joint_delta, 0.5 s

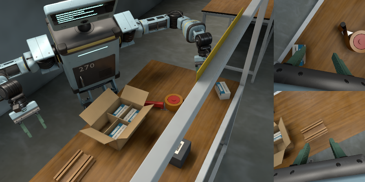R joints 78 89 -44 128 -96 72 25, 441 -387 254, 49 14 -86, 27 -96 0, 58. L joints 81 90 -60 100 -89 67 -28, 467 538 175, 36 -10 -93, -59 -79 -15, 78. Torso joints 442. Base. Camera 1227 -211 967, -71 29 -65, 45 89 -10

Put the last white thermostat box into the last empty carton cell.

R500501500500500500500500 L488463523272523483421500 B500500500
